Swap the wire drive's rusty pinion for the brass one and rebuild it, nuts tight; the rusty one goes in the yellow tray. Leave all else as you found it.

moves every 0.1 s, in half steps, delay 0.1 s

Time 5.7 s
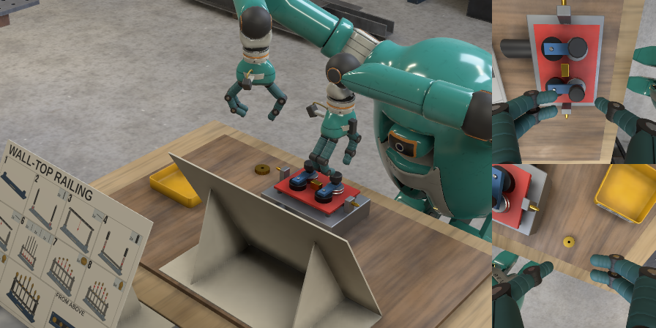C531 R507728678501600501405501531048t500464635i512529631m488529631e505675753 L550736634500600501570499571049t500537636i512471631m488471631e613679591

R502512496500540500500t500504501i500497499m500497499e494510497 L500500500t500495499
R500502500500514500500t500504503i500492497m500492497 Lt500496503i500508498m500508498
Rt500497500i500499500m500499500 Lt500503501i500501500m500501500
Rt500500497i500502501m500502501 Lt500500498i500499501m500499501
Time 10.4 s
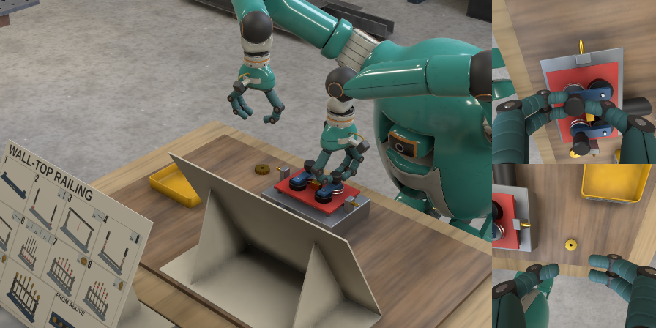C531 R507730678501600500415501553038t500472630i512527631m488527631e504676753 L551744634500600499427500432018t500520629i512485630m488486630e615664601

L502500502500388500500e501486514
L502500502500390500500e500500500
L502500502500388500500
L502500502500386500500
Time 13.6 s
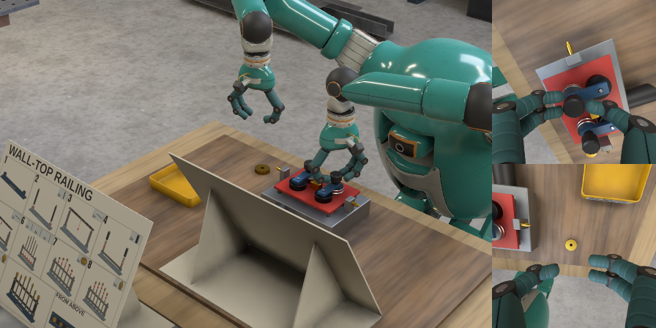C531 R507730678501600500415501553038t500472630i512527631m488527631e504676753 L551744634500600499405499469028t500523630i512478631m488478631e613676593

L500500498502616498500e497524488
L500500498502616498500
L500500500500614500500
L500500500500616500500e497520492
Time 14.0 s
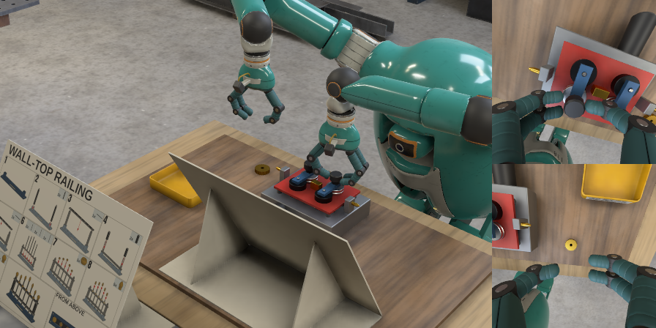C531 R507730678501600500415501553038t500472630i512527631m488527631e504676753 L551744634500600500415500553027t500523630i512478631m488478631e612681590

L500500500500614500500
L500500500500614500500
L502500500500616498500e495520493
L500500500500616498500e498510496
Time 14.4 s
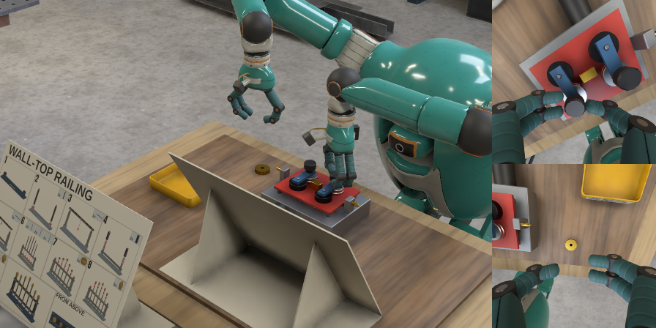C531 R507730678501600500415501553038t500472630i512527631m488527631e504677753 L551744634499600500486500599028t500523630i512478631m488478631e611686588

L500500500502616500500
L500502498502616500500e496516496
L500500498500616500500
L500500500500614500500
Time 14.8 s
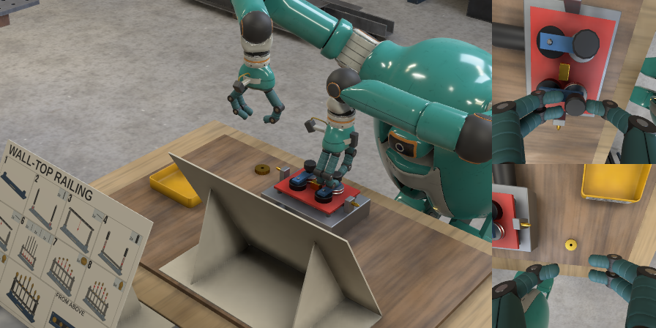C531 R507730678501600500415501553038t500472630i512527631m488527631e504676753 L551744634500600501559499580028t500523630i512478631m488478631e610689587

L500502500500616498500e494516497
L500500500500608498500
L500498500500566500500
L500500500500522500500
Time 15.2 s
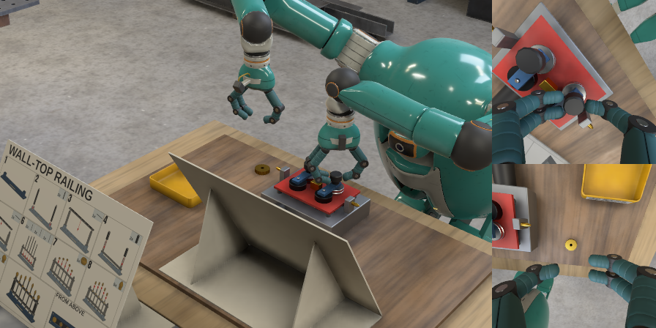C531 R507730678501600501415501553038t500472630i512527631m488527631e504676753 L551744634501600501600499502027t500523630i512478631m488478631e609693586

hold
hold
Lt500495500i500505500m500505500
L500500500500498500500
L500500500500496500500t500498500i500505500m500505500
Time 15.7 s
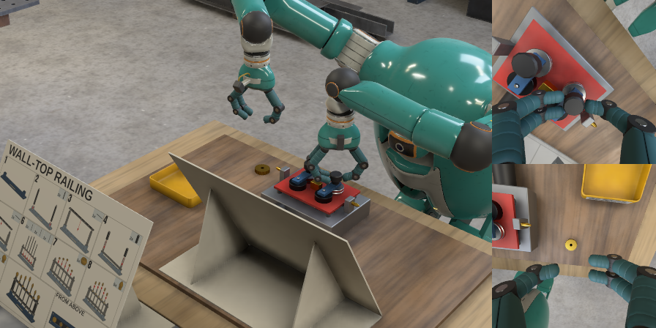C531 R507730678501600500415501553038t500472630i512527631m488527631e504676753 L551744634501600501600499498024t500521630i512480631m488480631e609694586

L498500500500492500500t500502500i500501500m500505500
L498500500500480500500i500500499m500505500
L500500500500464500500t500501499m500505500
L500500500500432500500t500497498i500502499m500501499
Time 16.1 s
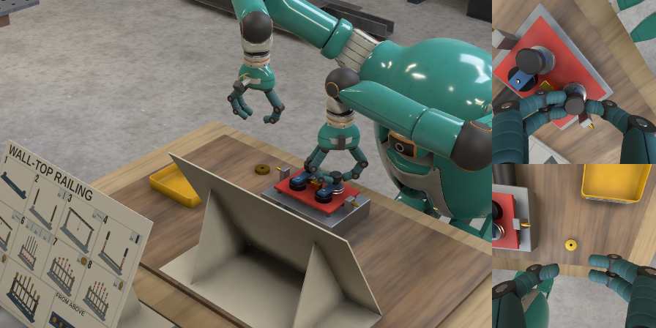C531 R507730678501600500415501553038t500472630i512527631m488527631e504676753 L551744634501600501599499510022t500523630i512482631m488486631e609693586

L500500500500402502500t500495498i500504499m500502498e508480503
L500500500500386502500t500494498i500505499m500503498
L500498500500384500500t500494498m500504498
L500498502500386500500t500493497i500504498m500504498e505476507
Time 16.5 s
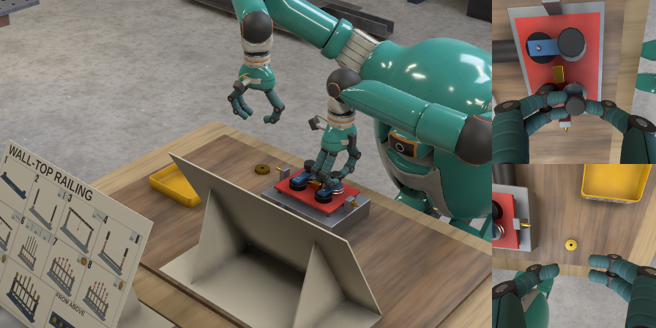C531 R507730678501600500415501553038t500472630i512527631m488527631e504676753 L551744634500600501574500567020t500521629i512483630m488486630e610690587

L498500502498384500500i500505498m500504498
L498500500498384502500t500492496i500505497m500505497
L498498500500386502500e507476507
L496498500500386502500
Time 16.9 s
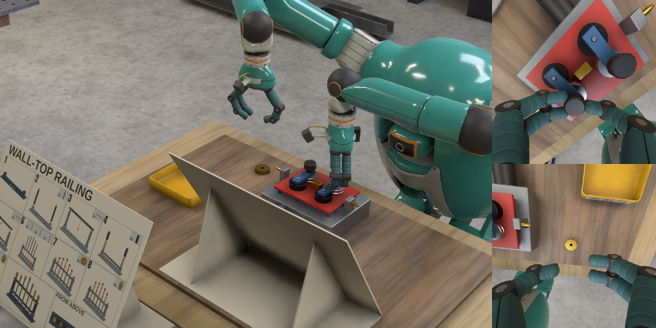C531 R507730678501600500415501553038t500472630i512527631m488527631e504676753 L551744635499600500486500599018t500520629i512484630m488486630e611686588

L496498498500384500500t500493497
L496498498500384500500e505476510
L496498498500384500500
L498498496498384500500
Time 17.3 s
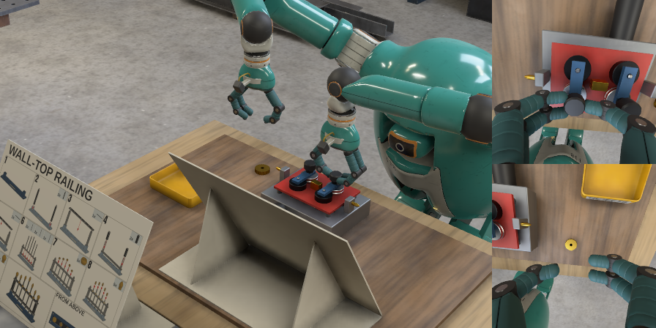C531 R507730678501600501415501553038t500472630i512527631m488527631e504676753 L551744635499600500415500553018t500520629i512484630m488486630e612681590

L498498496498386500500e505472514
L498500496500386502500
L498498496500384502500
L500498496500384500500e503474516
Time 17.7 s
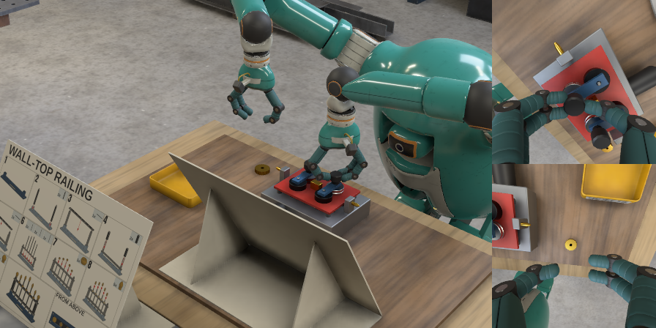C531 R507730678501600500415501553038t500472630i512527631m488527631e504677753 L551744635499600499405499469018t500520629i512483630m488486630e613675593

L500500496500384498500
L502500498500386500500
L502500498498386500500e504470520
L502500498498386500500
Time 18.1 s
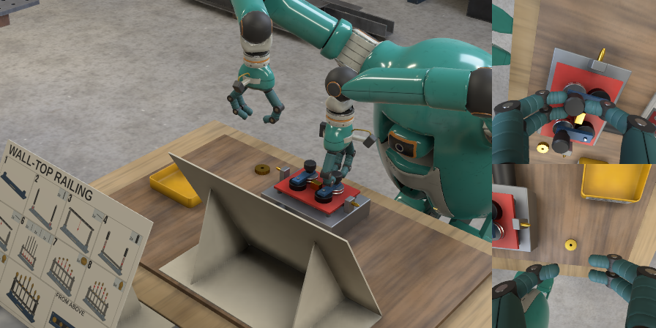C531 R507730678501600500415501553038t500472630i512527631m488527631e504676753 L551744635500600499463499407018t500520629i512483630m488486630e614670596

L504498500500384500500
L504500500500384500500e506470525
L504500500500394498500
L504500502500434500500
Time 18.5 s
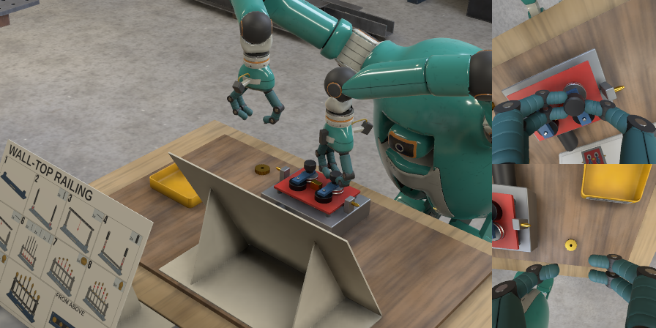C531 R507730678501600501415501553038t500472630i512527631m488527631e504676753 L551744634501600500547499412018t500520629i512483630m488486630e614663601

L504500502500478500500
hold
hold
L500500500500500500500
hold
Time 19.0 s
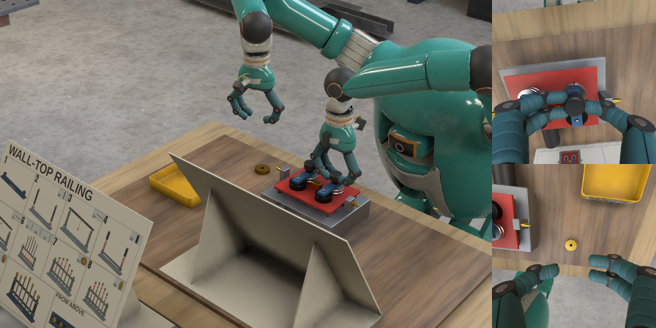C531 R507730678501600501415501553038t500472630i512527631m488527631e504676753 L551744634501600500563500423018t500520629i512483630m488486630e615661603

hold
hold
L504500502500506500500t500494498m500505498
L504500504500512500500t500498499i500502499m500502499
L504500502500522500500t500501500i500499500m500499500
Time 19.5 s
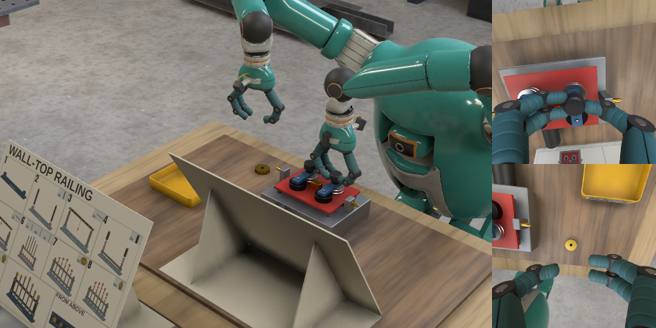C531 R507730678501600500415501553038t500472630i512527631m488527631e504676753 L551744634500600500562500422018t500520629i512483630m488486630e615661603

L504500502500536500500t500502500i500498500m500498500
L504500502500570498500t500503500i500497500m500497500e496530474
L502500500500602500500t500503500i500497500m500497500
L500500498500614500500
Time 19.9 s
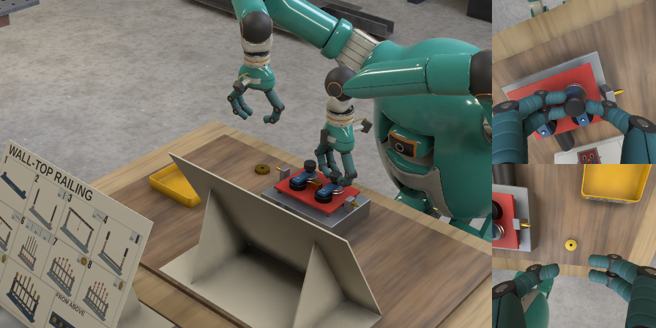C531 R507730678501600500415501553038t500472630i512527631m488527631e504676753 L551744634501600500535499406023t500523630i512482630m488484630e614665600

L500500500500616500500m500498500
L500500500500616500500t500500499m500499500
L500500500500616500500t500499500i500499500m500497500
L500500500500616500500
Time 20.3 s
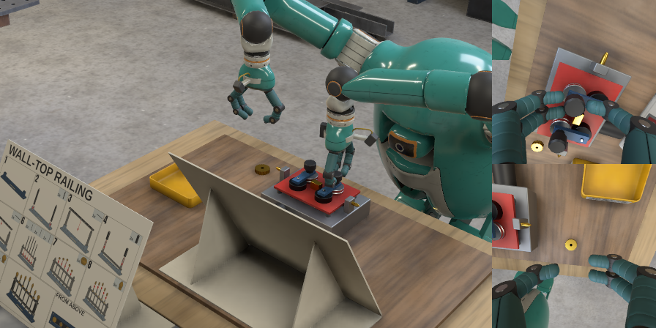C531 R507730678501600500415501553038t500472630i512527631m488527631e504676753 L551744634500600499450499413027t500524629i512479630m488481630e613672595

L500500500500616498500e497524486
L500500500500616498500
L500502500502616500500
L500502498502618500500e499522488
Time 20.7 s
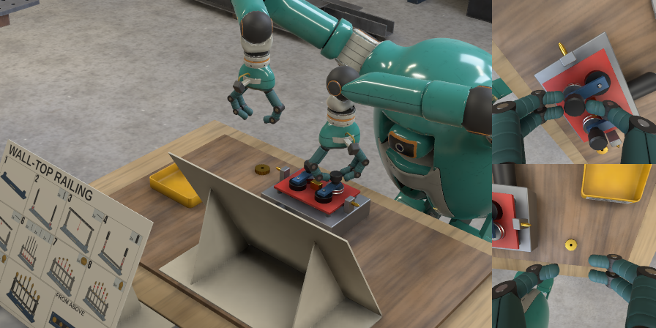C531 R507730678501600500415501553038t500472630i512527631m488527631e504676753 L551744635500600499404500473028t500524629i512479630m488479630e612678592

L500500498500616500500
L500498500500616500500
L500500500500616500500
L498502500500616500500e495520493
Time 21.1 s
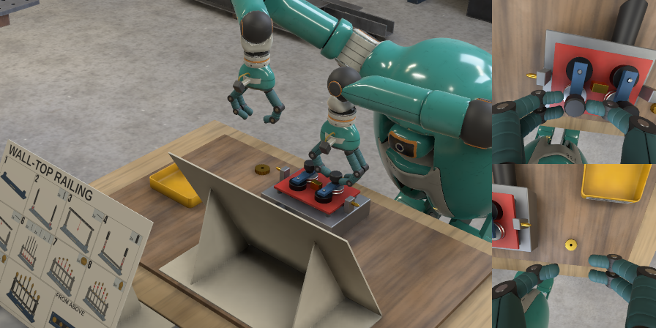C531 R507730678501600500415501553038t500472630i512527631m488527631e504676753 L551744635499600500425499566028t500523629i512479630m488479630e612683589

L500502500500616498500t500499500
L500500500500616498500e496514496
L500500500500618500500e498508498
L500500500500618500500
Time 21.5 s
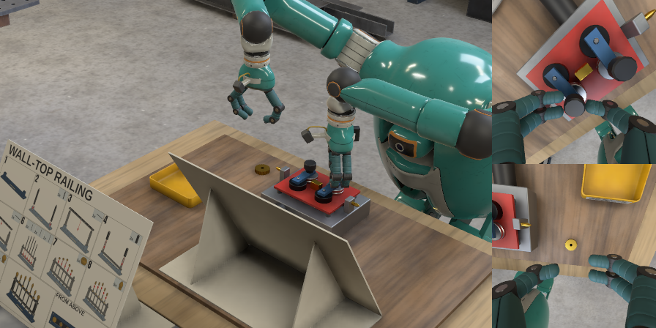C531 R507730678501600500415501553038t500472630i512527631m488527631e504676753 L551744635500600501504499600027t500523629i512479630m488479630e610688588

L500500500500616500500
L500500498500616498500e494520495
L500500500500616498500
L500500500500616498500e494516497
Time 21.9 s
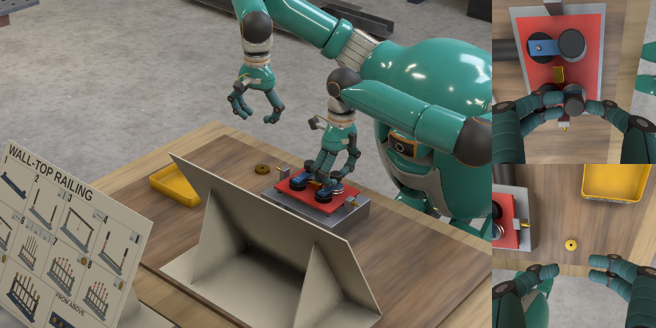C531 R507730678501600500415501553038t500472630i512527631m488527631e504676753 L551744634500600501580500560027t500523629i512479630m488479630e609691587

L500502500502608500500
L500500500500568500500
L500500500500524500500
hold
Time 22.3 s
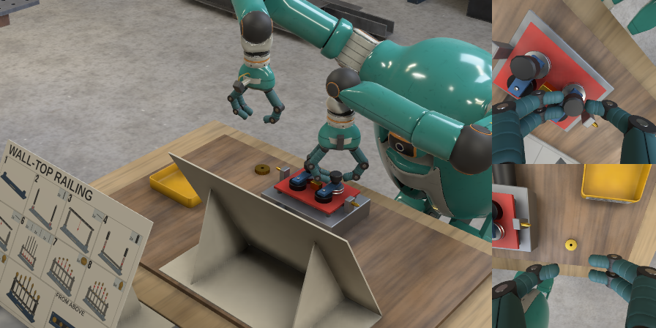C531 R507730678501600500415501553038t500472630i512527631m488527631e504676753 L551744634500600501600500491027t500523629i512479630m488479630e608695586

hold
Lt500496500i500504500m500504500
L500500500500498500500t500495500m500505500
L500500500500496500500i500504500
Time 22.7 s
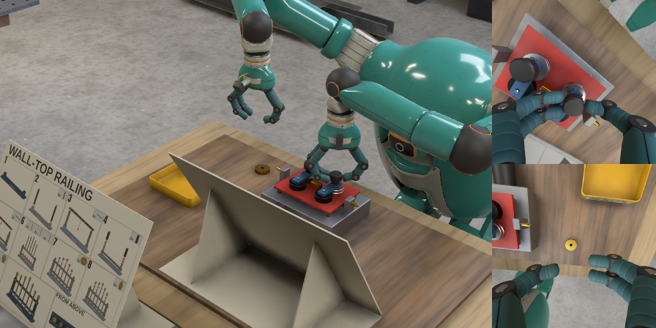C531 R507730678501600500415501553038t500472630i512527631m488527631e504676753 L551744635500600501600500490024t500521629i512480630m488480630e608695586

L500500500500492500500t500502500i500501500m500505500
L498500500500480500500t500500499m500501500
L498500500500464500500t500496497i500503498m500503498
L500500500500430500500t500492497i500505498m500503498e504482504
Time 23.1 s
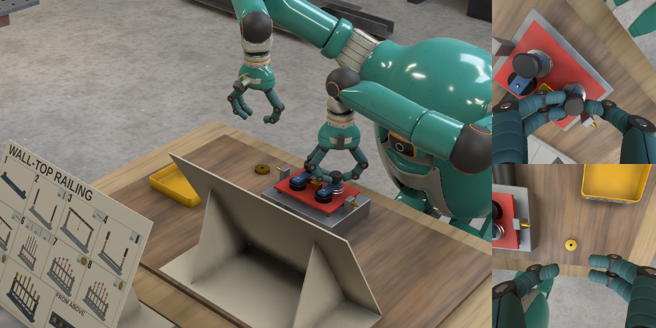C531 R507730678501600500415501553038t500472630i512527631m488527631e504676753 L551744634500600501600500502022t500521630i512481630m488484631e608695586

L500500500500400500500t500493497m500504498
L500500500500386500500t500493497i500505498m500505498
L498500500498384502500t500493497i500506498
L498500500498382502500e507472507
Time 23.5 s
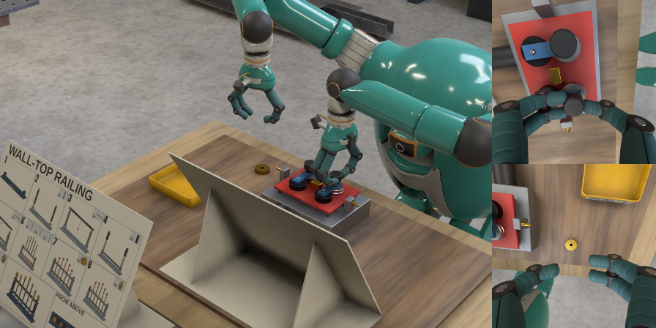C531 R507730678501600500415501553038t500472630i512527631m488527631e504676753 L551744635500600501572499569018t500519629i512483630m488485630e610692587

L498498500500382500500
L498500500500382500500
L498500498500384502500
L498500498500384502500e507474509
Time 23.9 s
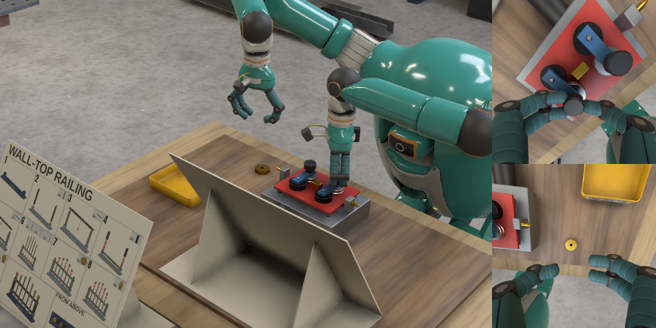C531 R507730678501600500415501553038t500472630i512527631m488527631e504676753 L551744635499600500492500600018t500519629i512483630m488485630e611687588

L498500498500384500500
L498500498500384500500
L500500498500382500500e505474510
L500500498500382500500
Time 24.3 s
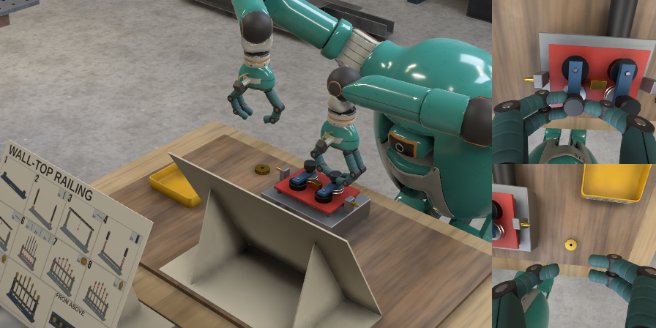C531 R507730678501600500415501553038t500472630i512527631m488527631e504677753 L551744635499600500418499557018t500519629i512483630m488485630e612682590

L500500498500382500500
L500500498500384500500e505472514
L502500498500384500500
L502500498498384500500
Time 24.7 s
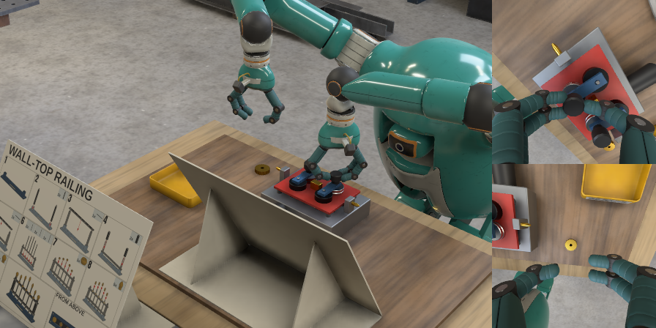C531 R507730678501600500415501553038t500472630i512527631m488527631e504676753 L551744635499600499404499472018t500519629i512483630m488485630e613676592

L502500498500382498500
L504500500500382500500e504472518
L504500500500384500500
L504500502500384500500
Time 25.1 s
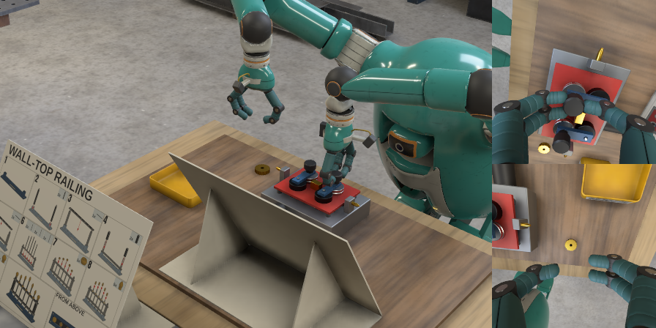C531 R507730678501600501415501553038t500472630i512527631m488527631e504676753 L551744634500600499461499408018t500519629i512483630m488485630e613670596

L504500502500382500500e504470522
L504500504500384500500
L504500504500392498500
L504500504500432498500
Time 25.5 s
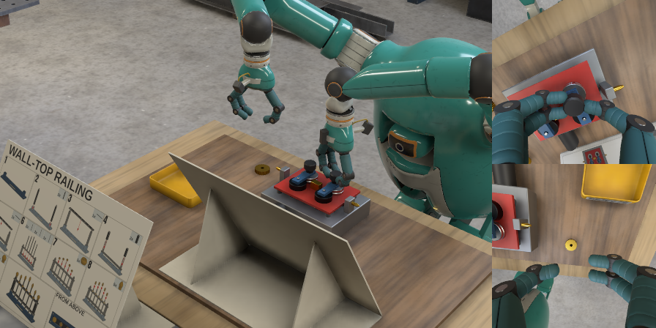C531 R507730678501600500415501553038t500472630i512527631m488527631e504676753 L551744634500600500546500411018t500519629i512483630m488485630e614664600

L504500504500476500500
hold
hold
L500500500500500500500
hold
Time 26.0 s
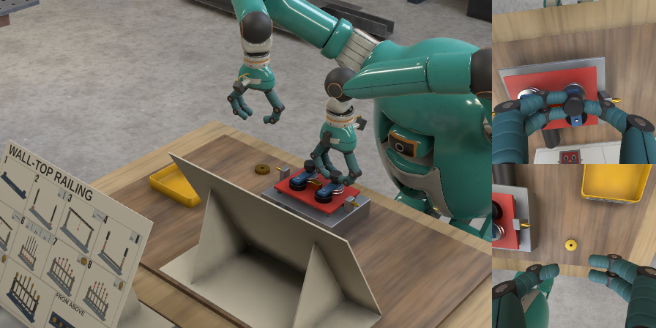C531 R507730678501600501415501553038t500472630i512527631m488527631e504676753 L551744634501600500563500423018t500519629i512483630m488485630e615662602

hold
hold
L502500504500506500500t500494497i500505498m500503499
L503500506500512500500t500497499i500502499m500501500
L503500506500522500500t500501500i500499500m500499500
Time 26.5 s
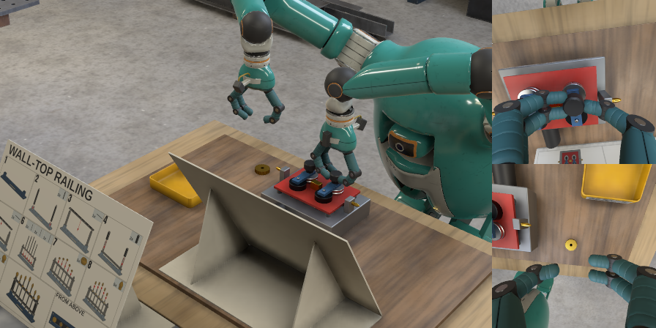C531 R507730678501600500415501553038t500472630i512527631m488527631e504676753 L551744634500600500562500422018t500519629i512483630m488485630e615663602

L502500504500538498500t500502500i500498500m500498500
L502500504500570498500t500503500i500497500m500497500
L502502502500602500500i500497500m500497500
L500502500500614500500t500501500
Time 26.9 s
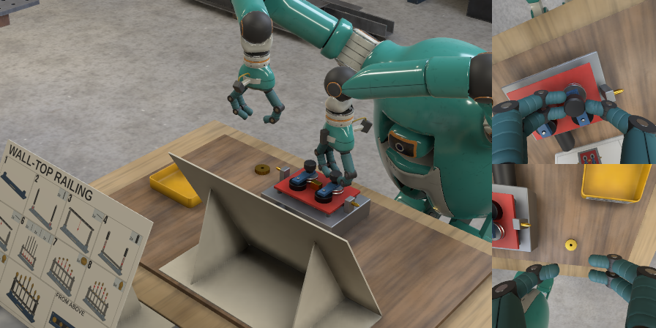C531 R507730678501600500415501553038t500472630i512527631m488527631e504676753 L551744634501600500534499406023t500522630i512481630m488483630e614665600

L500500498500616500500e498524482
L500500498502616500500
L500500500502616500500
L500500500500618500500m500498500e495524486
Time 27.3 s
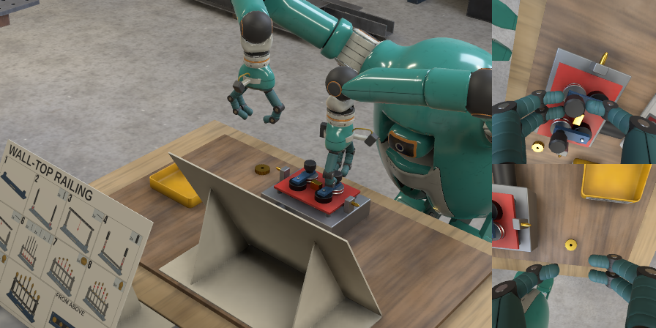C531 R507730678501600500415501553038t500472630i512527631m488527631e504676753 L551744634500600499450500414026t500524630i512479630m488481630e614671595

L500500500500618500500i500499500
L500500500500616500500t500499500m500498500
L500500498500616500500e497524488
L498500498500616500500
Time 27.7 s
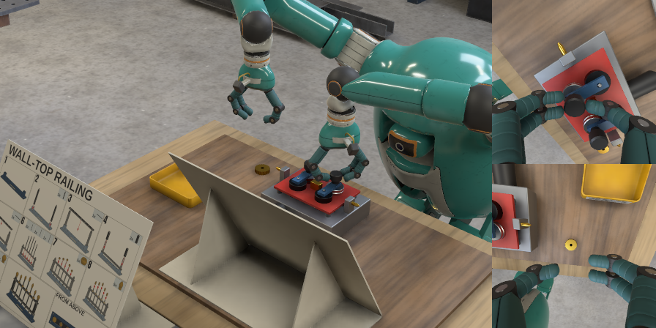C531 R507730678501600500415501553038t500472630i512527631m488527631e504676753 L551744635500600499401500485027t500523630i512479630m488479630e613677592

L500500500500616500500
L500500500500618500500e497522490
L500500500500616498500
L500500500500618498500
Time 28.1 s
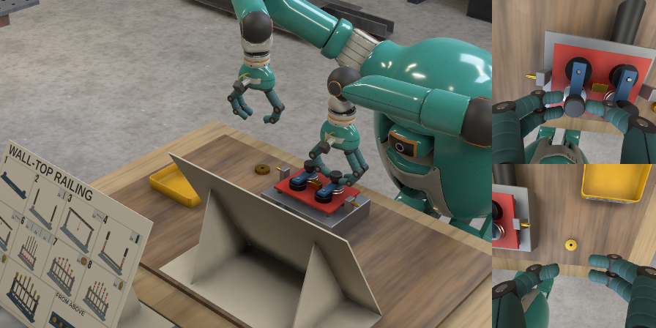C531 R507730678501600500415501553038t500472630i512527631m488527631e504676753 L551744634499600500426499567027t500523630i512478630m488479630e612682589

L500500500500616500500e497522492
L500500500500616500500
L500500500500618498500e497518494
L500502498500618498500
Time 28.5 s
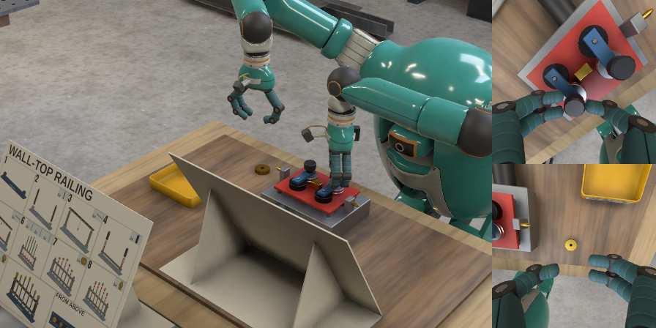C531 R507730678501600500415501553038t500472630i512527631m488527631e504676753 L551744635499600500505500600027t500523630i512478630m488479630e611687588

L500502500502616500500
L500500500502616498500e492520497
L500500500500618500500
L500500500500616500500
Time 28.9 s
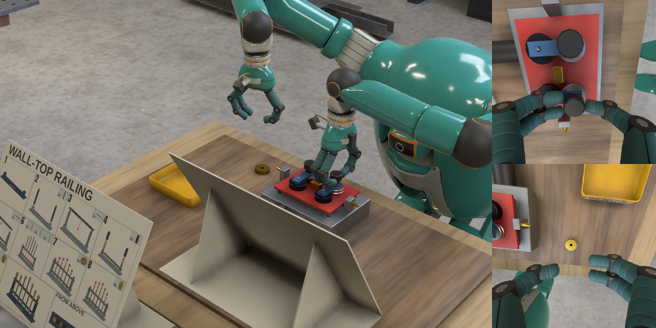C531 R507730678501600500415501553038t500472630i512527631m488527631e504676753 L551744635500600501574499567027t500523630i512478630m488479630e609692587

L500500500500608498500e494512499
L498500498500568500500
L500500500500526500500
hold
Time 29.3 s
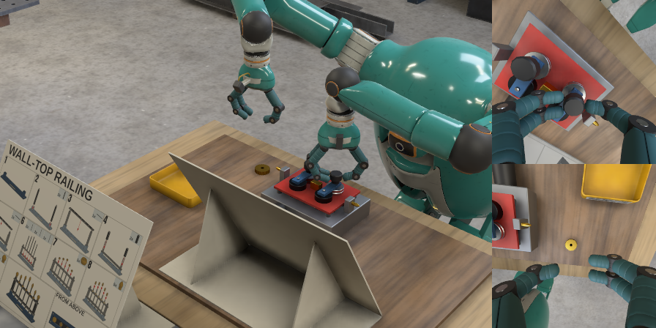C531 R507730678501600500415501553038t500472630i512527631m488527631e504676753 L551744634500600501599500489027t500523630i512478630m488479630e608695586

hold
L500500500500498500500t500495500i500504500m500504500
L500500500500496500500i500505500m500505500
L500500500500494500500t500495500
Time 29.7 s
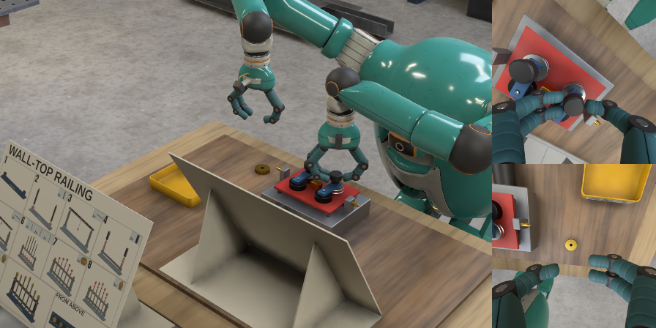C531 R507730678501600500415501553038t500472630i512527631m488527631e504676753 L551744635501600501599499487026t500522630i512479630m488479630e608695586

L498500500500492500500t500501499i500499500m500505500
L498500500500480500500t500500499i500501500m500501500
L500500500500464500500t500497497i500504498m500502498
L500500500500430500500t500494497i500505498m500503498
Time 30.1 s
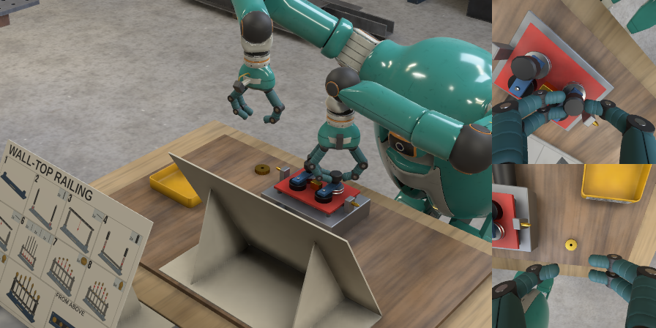C531 R507730678501600500415501553038t500472630i512527631m488527631e504676753 L551744634501600501600499496022t500521630i512481631m488484631e608695586

L500500502500400502500t500495498i500503499m500502499
L500498502498386502500t500495498i500503499e506478505
L498498502500382500500t500494497i500504498m500502499
L498500502500382500500i500505498m500503499e508476505
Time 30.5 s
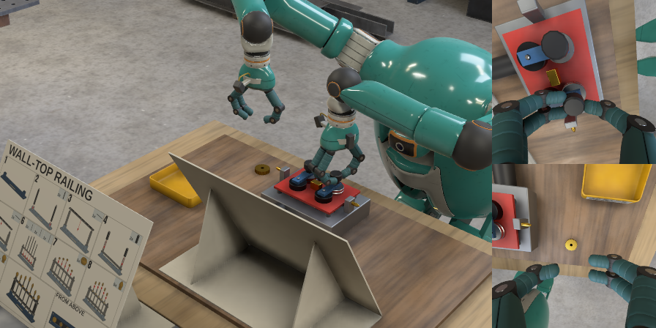C531 R507730678501600501415501553038t500472630i512527631m488527631e504676753 L551744634500600501581500559020t500520629i512482630m488484630e609692587

L498500500500384502500t500493497
L496498500500384502500
L496498500500382500500i500505498e505474509
L496500498500382500500
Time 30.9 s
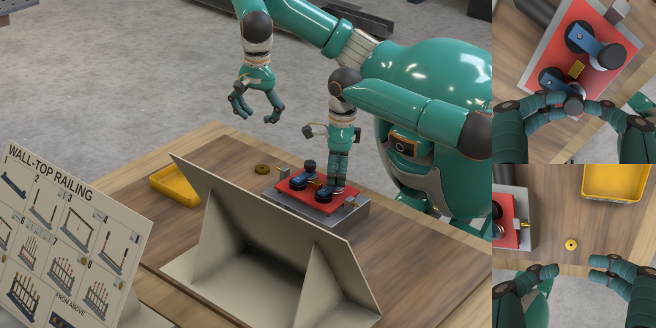C531 R507730678501600500415501553038t500472630i512527631m488527631e504676753 L552744635499600501505499600019t500520629i512482630m488485630e611688587

L496500498498382500500m500503498
L498498496498382500500e505472510
L498500496500382502500
L498500496500382502500
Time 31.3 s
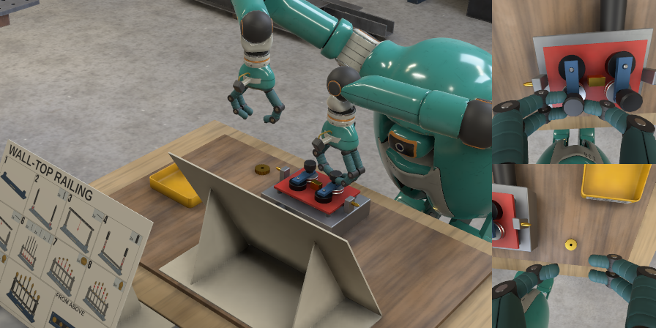C531 R507730678501600500415501553038t500472630i512527631m488527631e504676753 L551744635499600500425500567019t500520629i512482630m488485630e612682590

L500498496500382500500
L500500496500382500500e505472514
L502500496500382500500
L502500496500382500500
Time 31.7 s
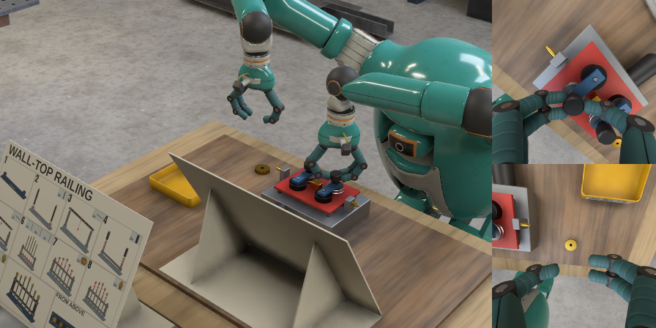C531 R507730678501600501415501553038t500472630i512527631m488527631e504676753 L551744635499600499401499484019t500519629i512482630m488485629e612677592

L502500498500382498500e505472516
L504500498500382500500
L504500500498382500500
L506500501500384498500
